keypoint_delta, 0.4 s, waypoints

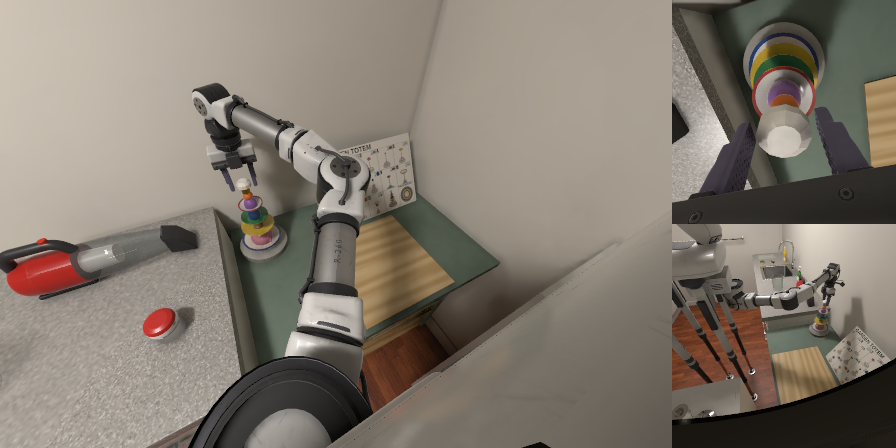R -275 399 544, 0 100 0, 91 0 41, 54. Base. Head -27 46. Camera 684, 0 72 69, 100 0 0

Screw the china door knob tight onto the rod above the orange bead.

R500500500535500516466500485 B500500500 E500500
